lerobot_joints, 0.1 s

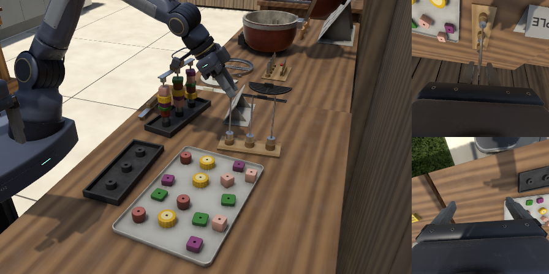R joints -10 12 7 90 -21 85 19, 422 -201 252, 0 0 -100, 0 100 0, 110. L joints 0 25 -11 84 -28 35 19, 618 363 180, 55 16 -82, -27 96 0, 26. Torso joints 458. Base. Camera 1011 -494 627, -41 74 -54, 88 48 0
{"right_j1.pos": -9.7, "right_j2.pos": 11.6, "right_j3.pos": 6.8, "right_j4.pos": 89.8, "right_j5.pos": -20.6, "right_j6.pos": 85.0, "right_j7.pos": 19.4, "right_grip.pos": 100, "left_j1.pos": 0.0, "left_j2.pos": 25.1, "left_j3.pos": -10.9, "left_j4.pos": 83.7, "left_j5.pos": -28.1, "left_j6.pos": 35.1, "left_j7.pos": 19.3, "left_grip.pos": 24, "t1.pos": 457.8, "forward.pos": 0.0, "left.pos": 0.0, "turn_left.pos": 0.0}

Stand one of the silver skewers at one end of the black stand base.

{"right_j1.pos": -9.7, "right_j2.pos": 11.5, "right_j3.pos": 6.8, "right_j4.pos": 89.9, "right_j5.pos": -20.6, "right_j6.pos": 84.9, "right_j7.pos": 19.4, "right_grip.pos": 100, "left_j1.pos": 0.4, "left_j2.pos": 27.0, "left_j3.pos": -11.9, "left_j4.pos": 86.1, "left_j5.pos": -28.9, "left_j6.pos": 30.7, "left_j7.pos": 20.7, "left_grip.pos": 0, "t1.pos": 457.9, "forward.pos": -0.2, "left.pos": 0.0, "turn_left.pos": 0.0}
